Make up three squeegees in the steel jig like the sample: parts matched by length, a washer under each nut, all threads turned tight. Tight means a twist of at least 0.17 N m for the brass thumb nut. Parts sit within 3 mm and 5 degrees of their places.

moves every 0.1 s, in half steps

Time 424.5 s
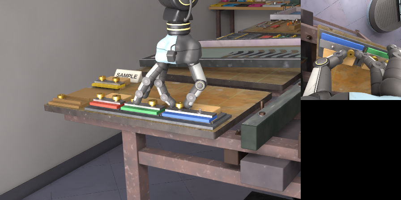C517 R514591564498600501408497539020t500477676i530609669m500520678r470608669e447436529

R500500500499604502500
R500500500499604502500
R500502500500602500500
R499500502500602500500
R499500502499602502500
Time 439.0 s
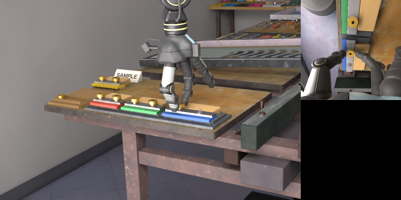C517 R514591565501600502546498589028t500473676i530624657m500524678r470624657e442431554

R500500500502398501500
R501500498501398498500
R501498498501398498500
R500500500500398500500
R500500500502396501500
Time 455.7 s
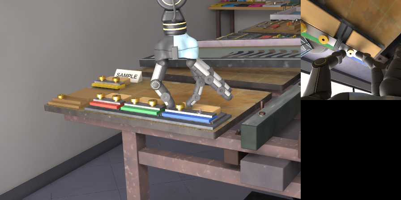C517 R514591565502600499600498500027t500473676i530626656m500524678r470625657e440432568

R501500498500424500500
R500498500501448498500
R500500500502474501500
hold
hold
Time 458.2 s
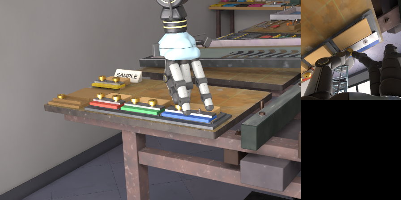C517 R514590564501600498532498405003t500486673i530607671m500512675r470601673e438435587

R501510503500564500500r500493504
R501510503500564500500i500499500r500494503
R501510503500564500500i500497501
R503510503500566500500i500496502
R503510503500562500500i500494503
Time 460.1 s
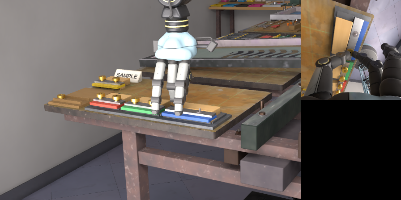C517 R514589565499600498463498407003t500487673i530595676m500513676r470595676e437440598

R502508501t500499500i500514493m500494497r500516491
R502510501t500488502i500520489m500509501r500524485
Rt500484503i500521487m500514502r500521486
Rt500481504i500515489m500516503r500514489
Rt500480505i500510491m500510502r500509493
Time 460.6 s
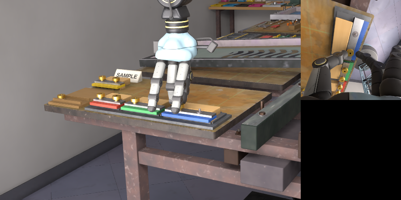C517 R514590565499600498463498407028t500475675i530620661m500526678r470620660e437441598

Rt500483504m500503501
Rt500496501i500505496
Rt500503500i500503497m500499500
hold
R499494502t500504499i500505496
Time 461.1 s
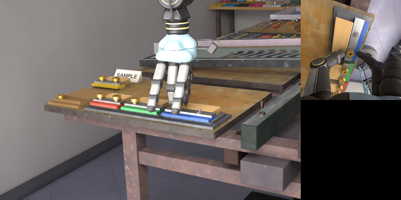C517 R514591565499600498463497407035t500469676i530619662m500527678r470625657e438441598

R497482501i500505496
R485476509500490500500
R466478522500476500500i500503497
R443484538500450500500
R421492552500424500500
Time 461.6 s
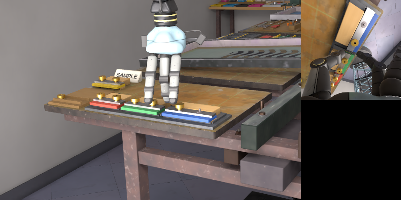C517 R505586571500600498489498401034t500470676i530624657m500527678r470625657e430435596

R415498556500404500500
R419500553500396500500
R427500550500394500500
R430500547500394500500
R434498544499392502500
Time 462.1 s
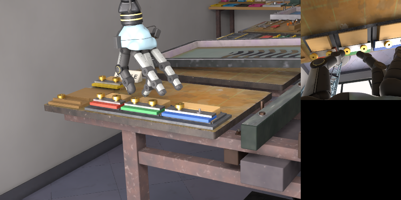C517 R484586585503600498576496435034t500470676i530625657m500527678r470625657e417423586

R437498542499392502500
R440500541501394503500
R438500540501394503500
R438500540502394501500
R438500540502394501500
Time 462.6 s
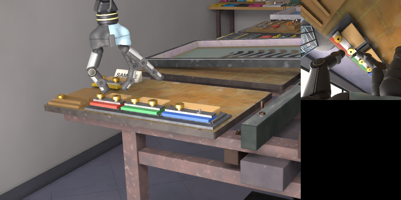C517 R468586596503600501595497530034t500470676i530625657m500527678r470625657e411417577

R440500539500394500500
R440500539499394502500
R440500541501394503500e491494487
R439500542501394503500e492494490
R435500545502394501500
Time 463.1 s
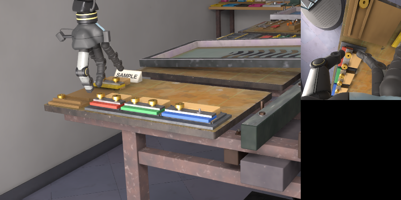C517 R452586607501600502526498597034t500470676i530625657m500527678r470625657e408415573

R434500544500394500500
R428502546499394502500
R424504551499392502500
R424514551501400503500
R427524548501414503500
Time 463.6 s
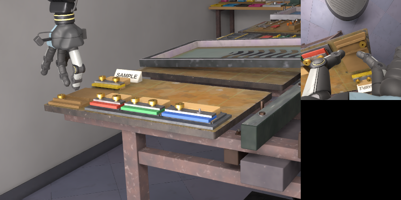C517 R432588620499600501435498576034t500470676i530625657m500527678r470625657e407415574

R440528539501434503500
R458524529502458501500
R477516516502480501500
hold
hold
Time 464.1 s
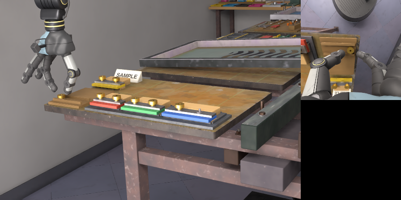C517 R425592626498600501417498555034t500470676i530625657m500527678r470625657e410418580

R501500498500500500500
hold
hold
hold
hold
R500502500502500501500
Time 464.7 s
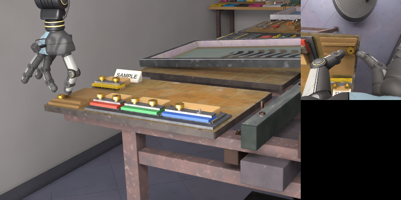C517 R425592626498600501416498555034t500470676i530625657m500527678r470625657e410418580

R500506500
R499510497502498501500
R498512499
R498512499
R498512499
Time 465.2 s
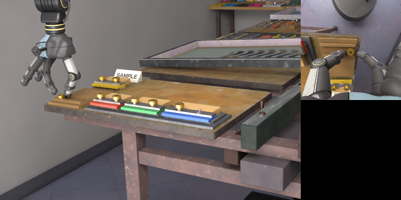C517 R424595626498600502416497554034t500470676i530625657m500527678r470625657e412419582

R500510500
R500510500
R501510498
hold
R500500500
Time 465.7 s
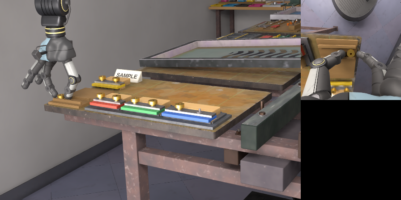C517 R425597626498600502416497554033t500471675i530625657m500527678r470625657e414420584

hold
Rt500500501
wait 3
Rt500502500m500498500
Rt500505500m500494500
hold
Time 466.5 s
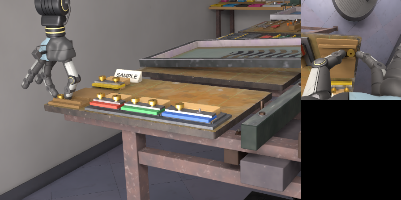C517 R425597626498600502416497554027t500473676i530625657m500524678r470625657e413420584

Rt500505500m500494500
Rt500505500m500495500
Rt500501499m500498499
Rt500503499i500496503m500495498r500496503
Ri500493506r500493506
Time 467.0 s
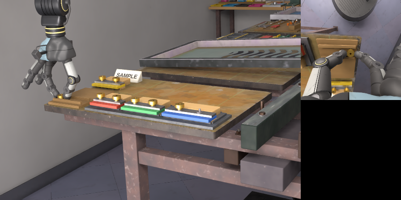C517 R425597626498600502416497554021t500476676i530622659m500520678r470622659e413420584

Rt500504499i500492506m500494498r500493506
Ri500493506m500495499r500492506
Ri500492506r500493505
Ri500493505r500494504
Rr500494504
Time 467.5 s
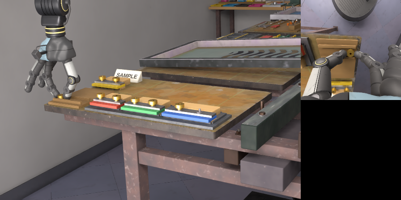C517 R425597626498600502416497554021t500476676i530611667m500520678r470612667e413420584

R500498500i500496502
R501490498
R502480496
R504470495500498500500
R510462493500496500500
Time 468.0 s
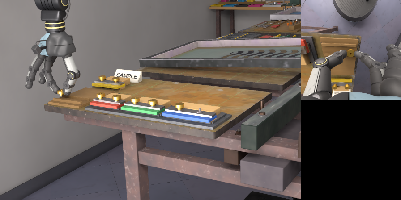C517 R425592625498600502415497553020t500476676i530608669m500520678r470609669e412418580

R518462489500496500500
R529466480500494500500
R543476473499492502500
R555484466499490502500
R566492457500488500500
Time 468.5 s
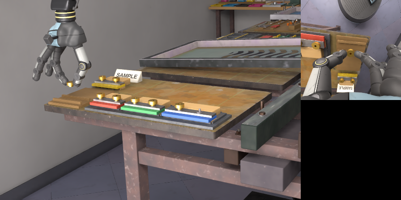C517 R436585618497600502412497547020t500476676i530608669m500520678r470609669e411415568

R571496451501486498500
R573500450498484499500
R576502449498482499500
R576500449500482500500
R573498450501482498500
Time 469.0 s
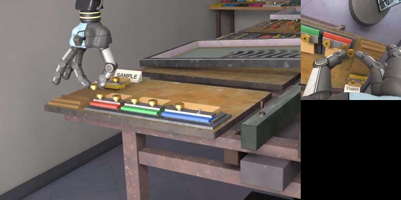C517 R455585604496600502405496532020t500476676i530608669m500520678r470609669e419417558

R575500451499480497500
R575502451499478497500
R576500449500480500500
R574500448500480500500e528514469
R575500451499480497500e527514470
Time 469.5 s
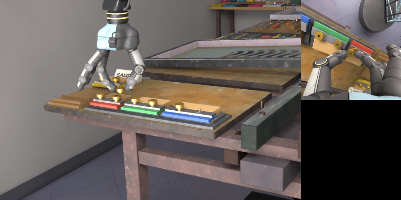C517 R475585590496600501401496513020t500476676i530608669m500520678r470609669e428421547

R573500452499478497500e528516467
R576498449499480497500
R574500448500480500500
R575500451500480500500
R575500451501482498500
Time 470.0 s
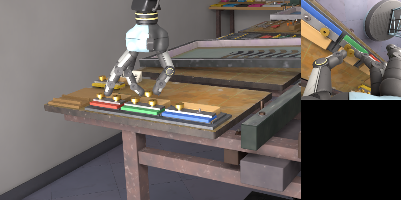C517 R496585577496600500400496494020t500476676i530608669m500520678r470609669e436427536

R576500449499482497500
R573500450499482497500
R573500452499484497500
R570500453501486498500
R564500457500488500500
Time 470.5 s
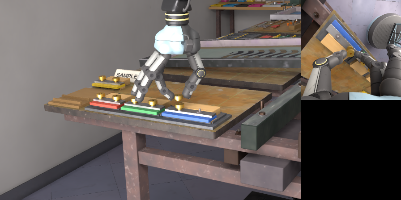C517 R513585565497600500402497480020t500476676i530608669m500520678r470609669e444434526

R557502462500490500500e528534453
R547506469499494497500e525536445
R537510473499496497500e521534450
R526510481
R518510490500498500500
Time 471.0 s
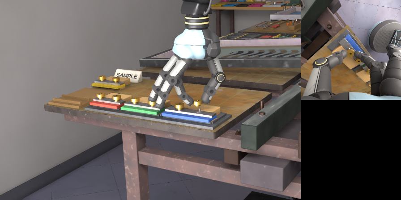C517 R525587556497600499404497474020t500476676i530608669m500520678r470609669e451443514

R509506495
hold
R500500500501500498500
hold
hold
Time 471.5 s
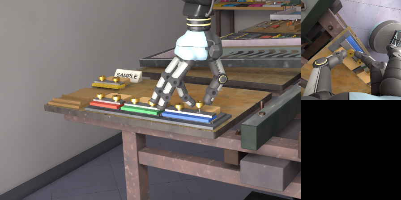C517 R526588556497600500404497473020t500476676i530608669m500520678r470609669e451444514

hold
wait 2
R502502501499498502500
hold
R501504503
R500506500
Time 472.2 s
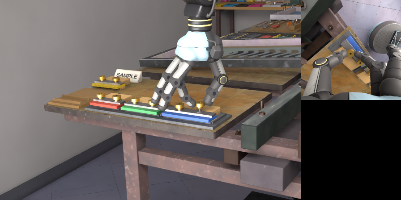C517 R526588556497600499404497472020t500476676i530608669m500520678r470609669e452444514

R498508499
R500510500
R500510500
R500508500
R500500500
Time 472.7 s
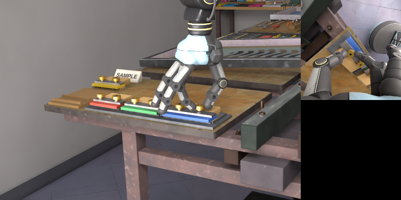C517 R526591556497600499404497472019t500477676i530608669m500520678r470609669e453445514

hold
hold
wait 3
R499500502500502500500
R500498500500516500500
R500498500501532498500
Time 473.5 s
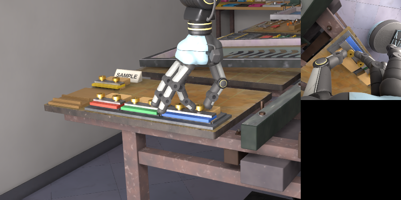C517 R526591556497600500403497477020t500477676i530608669m500520678r470609669e453445514

R500498500498554499500
R500498500500572500500t500503499m500494498
R500500500500588500500
R500500500500598500500
R500500500499602502500
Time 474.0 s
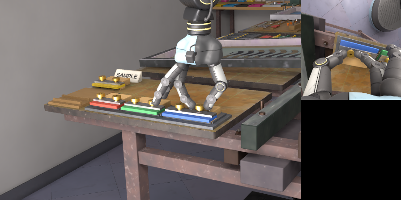C517 R526590556498600502411497545019t500477676i530608669m500520678r470609669e451441523

R501500498499604502500
R501498498499604502500
R501500498500602500500
R500500500500602500500
R501498498497604501500
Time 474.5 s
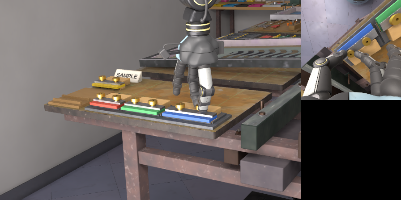C517 R526590556500600503486497599019t500477675i530608669m500520678r470609669e450437535

R501500498499604502500
R501500498500602500500
R499498497500602500500
R499498497497602501500
R501500498499600502500
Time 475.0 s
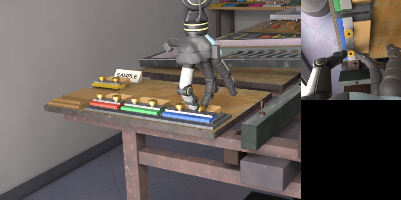C517 R526590556502600502573497568019t500477675i530608669m500520678r470609669e448435549

R501500498500598500500
R499500497500598500500
R498500499497598501500
R498500499497598501500
R500500500498598499500
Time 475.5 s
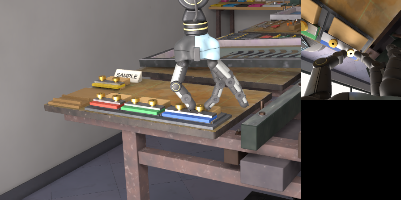C517 R526590556502600500598498482019t500477675i530608669m500520678r470609669e447436563

R498500499500598500500
R498500499500598500500
R500500500500598500500
R499500502498598499500e498518563
R499500502497598501500
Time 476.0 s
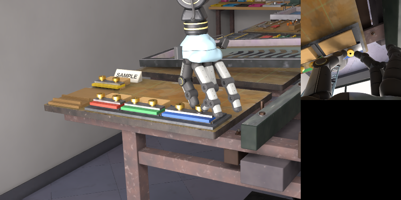C517 R526590556501600498545498411019t500477676i530608669m500519678r470609669e446439578

R500500500499598502500
R500500500500598500500
R500500500498598499500
R499500502498598499500
R500500500500600500500
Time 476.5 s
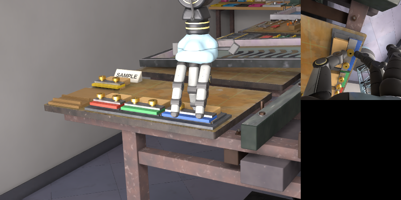C517 R526590556499600497457497410019t500476676i530608669m500519678r470609669e446445592

R500500500500600500500
R500500500500598500500e502534549
R500500500500594500500
R500500500500590500500
R501500498500576500500
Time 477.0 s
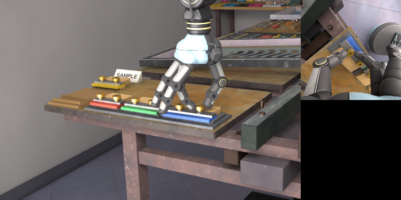C517 R526590556497600500402497478019t500476676i530608669m500519678r470609669e447453604

R501500498500554500500
R500500500500528500500
hold
hold
R501500498500494500500m500495498
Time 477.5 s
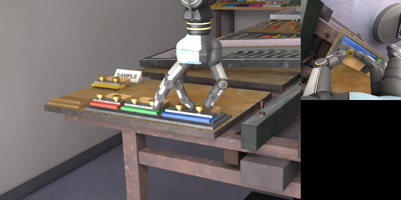C517 R526590556497600500400497504019t500477676i530608669m500519678r470609669e447455606

R501500498500486500500t500501500m500498499
R501500498500472500500t500499500m500501500
R501500498500456500500
R500500500500434500500t500499500
R499500502500414500500t500498500m500501500
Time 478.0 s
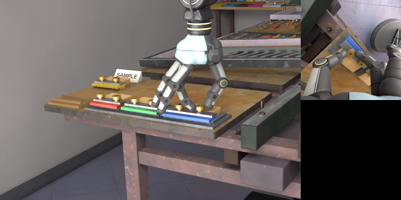C517 R526590556497600499405497470022t500476676i530608669m500521678r470609669e447452602

R498500499500404500500t500497500m500502500
R500500500500402500500e498474462
R500498500500402500500t500499500i500502499m500502500r500502499
R499498502500402500500i500509494r500509494
R499500497500402500500t500501500i500511492r500512491
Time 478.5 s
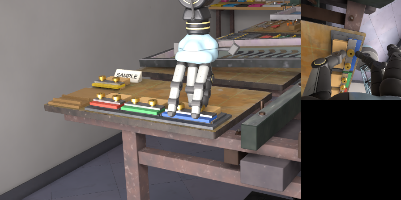C517 R526590556499600497465497406027t500473676i530611667m500524678r470612667e447445591

R501500498500402500500i500511492r500511491
R500500500500402500500i500508494r500508494
R500498500500402500500i500506496r500505496
R498498499502404501500
R500498500502404501500
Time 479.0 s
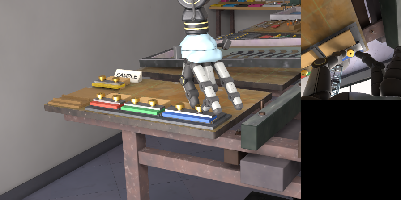C517 R526590556501600497553497416027t500474676i530624658m500524678r470624657e447439577

R500500500503402499500i500501499
R500500500501402498500
R499500497500402500500
R498500499500400500500
R500500500502398501500
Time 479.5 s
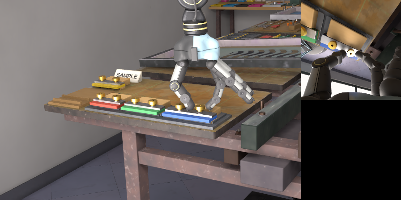C517 R526590556503600499600497492027t500474676i530625657m500524678r470624657e447436562

R498500499502398501500
R501500498500400500500e505498452
R500500500500400500500
R499500502502398501500
R501500498502398501500
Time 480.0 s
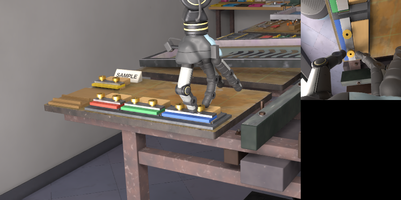C517 R526590556501600502564498577027t500474676i530625657m500524678r470624657e448435548

R501500498501398498500
R500500500501398498500
R500500500500398500500
R501500498502398501500
R500500500502398501500
